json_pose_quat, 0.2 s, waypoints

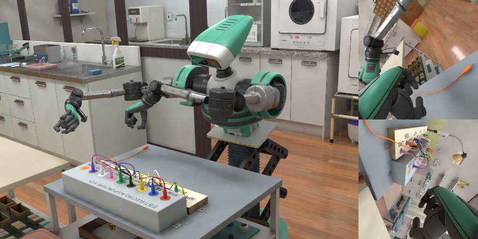R 703 -403 175, 90 0 -43, 0 100 -1, 12, tips 17 27 107, 18 66 107, 6 43 74, -10 40 66, -22 39 59. L 424 -257 133, 25 -1 -97, -19 98 -6, 9, tips 17 -30 106, 18 -64 108, 6 -44 74, -10 -41 66, -21 -39 59. Base. Camera 1573 1043 676, -71 -64 -28, -66 75 -5
{"right": {"position": [0.703, -0.403, 0.175], "rotation": [0.535, -0.002, 0.845, -0.003], "gripper": 0.012, "thumb": [0.017, 0.027, 0.107], "index": [0.018, 0.066, 0.107], "middle": [0.006, 0.043, 0.074], "ring": [-0.010, 0.040, 0.066], "little": [-0.022, 0.039, 0.059]}, "left": {"position": [0.424, -0.257, 0.133], "rotation": [0.125, -0.100, 0.987, -0.020], "gripper": 0.009, "thumb": [0.017, -0.030, 0.106], "index": [0.018, -0.064, 0.108], "middle": [0.006, -0.044, 0.074], "ring": [-0.010, -0.041, 0.066], "little": [-0.021, -0.039, 0.059]}, "base": [0.000, 0.000, 0.000]}

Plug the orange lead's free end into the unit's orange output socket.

{"right": {"thumb": [0.017, 0.028, 0.107], "index": [0.018, 0.067, 0.108], "ring": [-0.010, 0.040, 0.065], "little": [-0.021, 0.039, 0.059]}, "left": {"position": [0.377, -0.283, 0.118], "rotation": [0.005, -0.100, 0.995, -0.024], "thumb": [0.017, -0.031, 0.107], "middle": [0.006, -0.044, 0.075], "little": [-0.021, -0.039, 0.060]}}
